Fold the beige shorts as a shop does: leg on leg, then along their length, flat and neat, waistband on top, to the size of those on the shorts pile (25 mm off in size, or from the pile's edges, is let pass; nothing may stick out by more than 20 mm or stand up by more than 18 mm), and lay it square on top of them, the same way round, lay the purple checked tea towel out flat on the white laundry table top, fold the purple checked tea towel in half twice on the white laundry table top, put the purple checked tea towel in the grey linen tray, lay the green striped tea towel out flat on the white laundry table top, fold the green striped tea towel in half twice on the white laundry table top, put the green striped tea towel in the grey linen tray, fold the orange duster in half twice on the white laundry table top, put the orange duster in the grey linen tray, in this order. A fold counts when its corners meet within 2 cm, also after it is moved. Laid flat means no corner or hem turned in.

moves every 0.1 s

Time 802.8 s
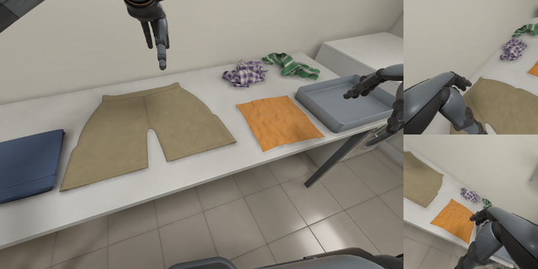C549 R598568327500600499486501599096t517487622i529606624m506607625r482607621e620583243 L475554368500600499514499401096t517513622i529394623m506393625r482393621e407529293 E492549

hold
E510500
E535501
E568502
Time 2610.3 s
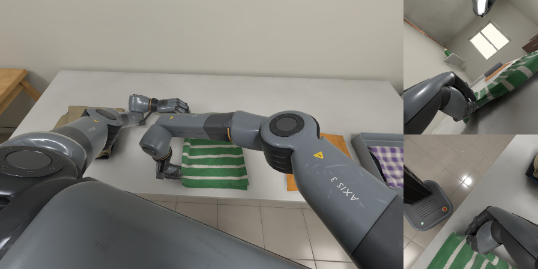C557 R479663309566575496425566505000t516546621i524558624m506558624r487554621e539569291 L483662379571571496429571504000t518458621i524442624m506444623r487448621e433594315 E521557

hold
hold
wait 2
Re504508498
Re509518495
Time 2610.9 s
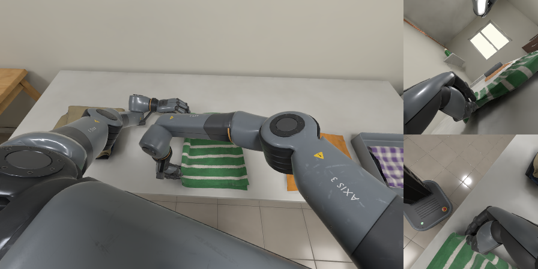C557 R479663309566575496425566505000t516546621i524558624m506558624r487554621e540571290 L483662379571571496429571504000t518458621i524442624m506444623r487448621e434595315 E521557

Re509522493 Le503501500
Re507521492
Re506521491 Le502501500
hold
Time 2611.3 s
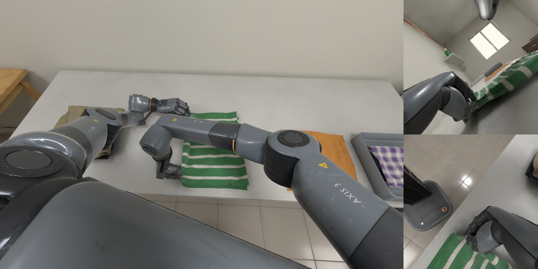C557 R479663309566575496425566505000t516546621i524558624m506558624r487554621e543580287 L483662379571571496429571504000t518458621i524442624m506444623r487448621e434595315 E521557

hold
hold
R500500500
R501500500 L501500499
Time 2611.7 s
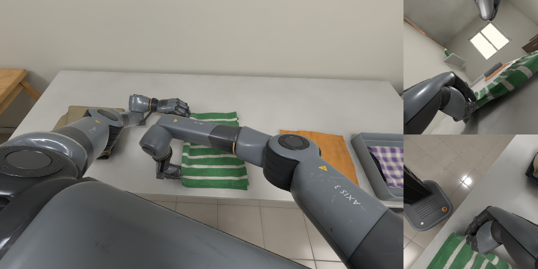C557 R479663309566575496425566505000t516546621i524558624m506558624r487554621e543581286 L483662379571571496429571504000t518458621i524442624m506444623r487448621e434595315 E521557

R503498499 L506499496499501500500e498503497
R506495499 L509496497e498507493
R509492499500500499500 L506492501500500501500e491505493
R513487498 L509486504501499502500e479497494
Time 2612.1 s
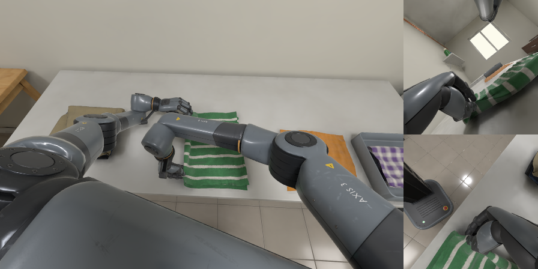C557 R482660309566575496425566505000t516546621i524558624m506558624r487554621e546580287 L486659378570571495429570504000t518458621i524442624m506444623r487448621e432596313 E521557

R516484498500499498500 L515482502501499503500e474492496
R519482498500499497500 L519480500501500503500e477489498
R519481498500500497500 L519480499501500502500e482489500
R518481498499500497500 L519479500500500502500
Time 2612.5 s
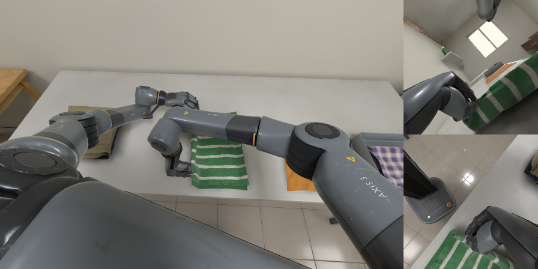C557 R490652308569572497428569504000t516546621i524558624m506558624r487554621e555576290 L494651379567574496426567504000t518458621i524442624m506444623r487448621e422592312 E521557

R517480499499500497500 L518479500500500503500
R517479499500500497500 L517479499500500503500
R516479499500500497500 L517478499500500503500
R515479499499500496500 L517478499501500504500
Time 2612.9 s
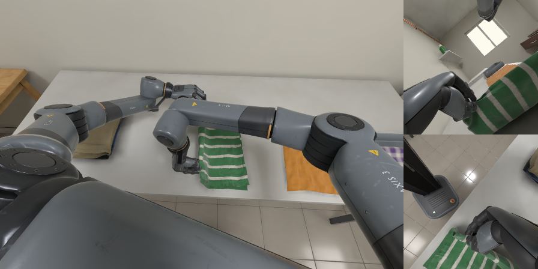C557 R497644308571570497430571504000t516546621i524558624m506558624r487554621e562571291 L500643378563577496423563504000t518458622i524442624m506444623r487448621e417587313 E521557

R515479499499500496500 L516478499501500504500
R515478499500500496500 L516477499500500503500
R515478499500501497500 L516477499500500503500
R516478499500501497500e512493500 L516478499500500504500
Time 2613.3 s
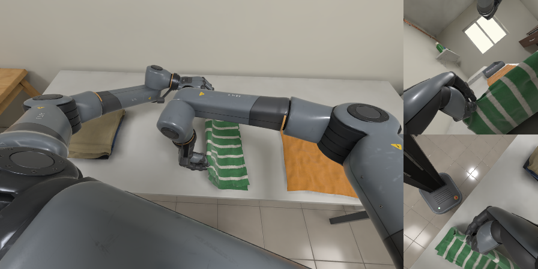C557 R504633307575566496434575504000t516546620i524558624m506558624r487554621e567566292 L508632378558582497419558505000t518458622i524442624m506444623r487448621e415581315 E521557

R516479499499500496500e511492500 L517478500500500504500
R516480499499500496500 L518478500500500504500
R516480499500500496500 L517478500501500504500
R517479499500500497500 L517478499501500504500
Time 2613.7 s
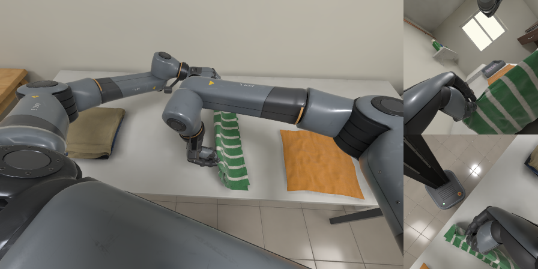C557 R512624307579562496438579503000t516546620i524558624m506558624r487554621e572561292 L516623377552585497415552505000t518458622i524442624m506444623r487448621e415575319 E521557

R517479499500500497500 L518478499500499504500t503478490
R518479498500500497500 L519478499500499504500
R518478498499500497500 L519477499500500504500
R518479499 L519477499500501505500
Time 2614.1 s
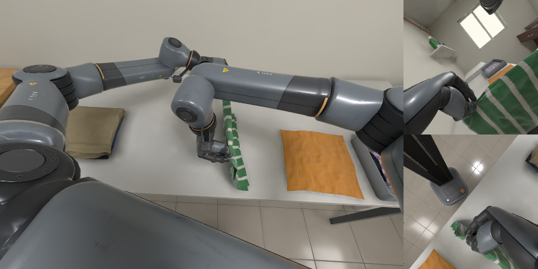C557 R520614306581559496441581503000t516546620i524558624m506558624r487554621e578556291 L524613377546589497412546505000t518458622i524442624m506443624r487448621e418568323 E521557

R518479499500500498500e514480497 L520477499500500505500i499517493m500507497
R519480499500500497500e513474497 L520479499501500504500
R519481498500500497500e511472497 L520480499501500504500
R519483498500500497500 L521482499500500505500
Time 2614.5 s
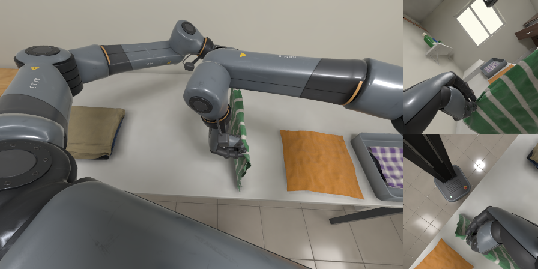C557 R528606306583556497444583503000t516546620i524558624m506558624r487554621e585546289 L532605376540592498408540505000t518458622i524442624m506444624r487448621e423561327 E521557

R520484499499501497500e513479493 L522483499500500505500
R522487499499501497500e514483492 L522487499500500504500
R522489499e516484490 L523489499500500504500
R522491498500500498500e515480489 L524490499501500504500
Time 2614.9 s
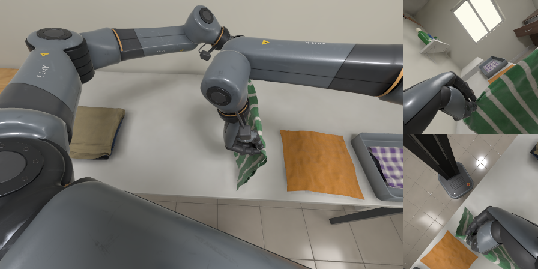C557 R538600305585553496447585503000t516546620i524558624m506558624r487554621e591538286 L542599376533594498406533505000t518458622i524442624m506444624r487448621e431554331 E521557

R523493498e515483488 L524491498501500504500
R524493498e518491486 L525491499501500504500
R526493498500500499500 L526492499501500504500
R527494498 L528494499500499504500
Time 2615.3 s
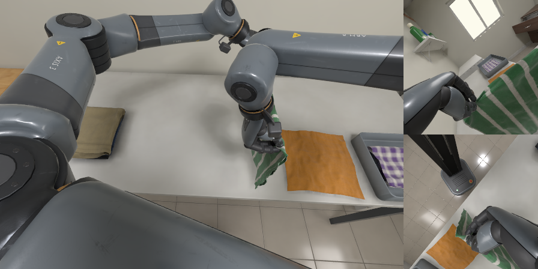C557 R549597304585552496448586503000t516546620i524558624m506558624r487554621e599532279 L553596375527596498404527506000t518458622i524443624m506444624r487448621e442550334 E521557

R526496498500500499500 L528495499500499504500
R524497498499500498500 L525496499501500504500
R521498498 L521497500501500503500
R515499498 L515499500500500502500
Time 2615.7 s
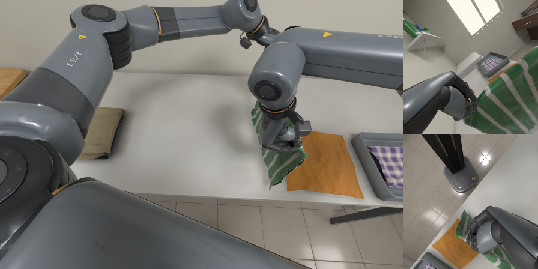C557 R559596304586550495450586502000t516546620i524558624m506558624r487554621e605531273 L563594375521598499402521505000t518458622i524443624m506444624r487448621e454547335 E521557

R510499499 L510499500500500501500
L504499501
hold
R499500500
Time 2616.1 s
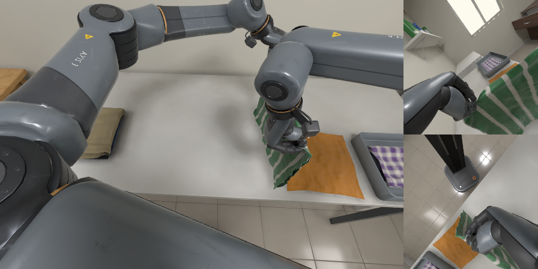C557 R561595304586550495450586502000t516546620i524558624m506558624r487554621e607531271 L565594375521598499402521506000t518458622i524443624m506444624r487448621e457547335 E521557

hold
L501500500
hold
hold
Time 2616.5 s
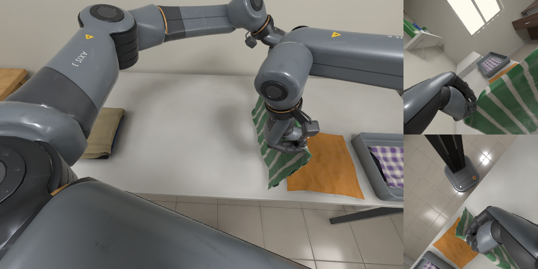C557 R561596304586550495450586502000t516546620i524558624m506558624r487554621e607531271 L565594375521598499402521506000t518458622i524443624m506444624r487448621e457547335 E521557

hold
hold
hold
hold
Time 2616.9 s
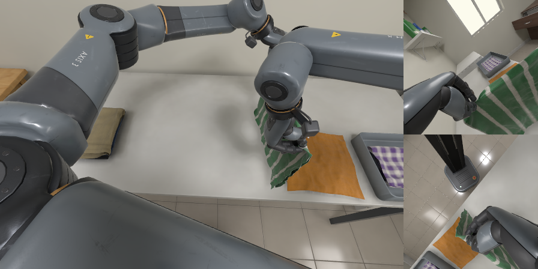C557 R561596304586550495450586502000t516546620i524558624m506558624r487554621e607531271 L565594375521598499402521505000t518458622i524443624m506444624r487448621e458547335 E521557

hold
hold
hold
hold
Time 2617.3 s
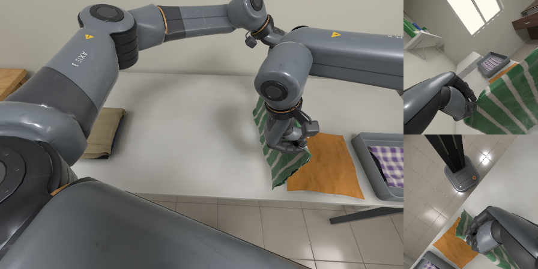C557 R561596304586550495450586502000t516546620i524558624m506558624r487554621e607531271 L565594375521598499402521505000t518458622i524443624m506444624r487448621e457547335 E521557

hold
hold
hold
hold
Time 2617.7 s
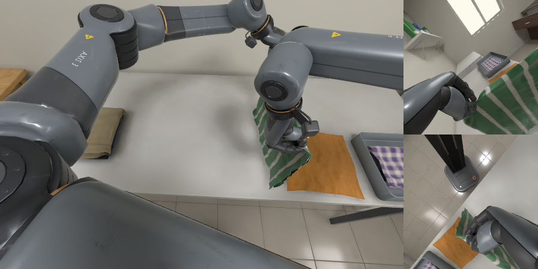C557 R561596304586550495450586502000t516546620i524558624m506558624r487554621e607531271 L565594375521598499402521505000t518458622i524443624m506444624r487448621e457547335 E521557

hold
hold
hold
hold
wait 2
